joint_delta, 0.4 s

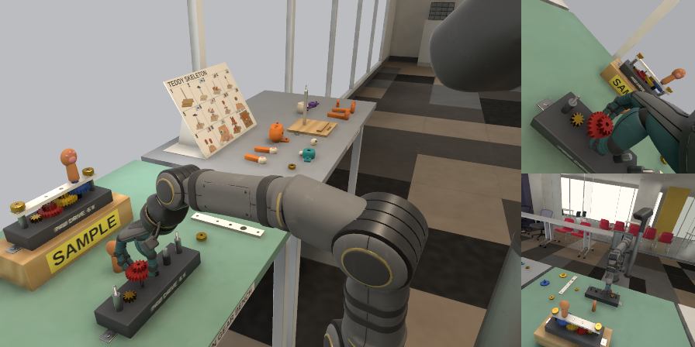R joints 62 -16 54 110 23 43 -15, 473 22 81, 0 2 -100, 100 -1 0, 44, tips 13 10 104, 20 66 106, 5 67 105. Torso joints 315. Base. Camera 39 429 548, 37 -82 -44, -91 -41 0

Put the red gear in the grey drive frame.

R499506506517498478500485t501517497i499491499m500492498
